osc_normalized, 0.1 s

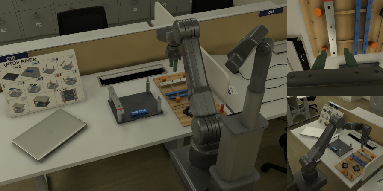R 687 -108 139, 0 0 -100, -100 0 0, 44. Base. Camera -843 581 1213, 75 -25 -61, -33 -94 -2

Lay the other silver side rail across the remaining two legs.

[0.018, -0.059, -0.013, 0.000, 0.000, 0.000, 0.19, 0.000, 0.000, 0.000]
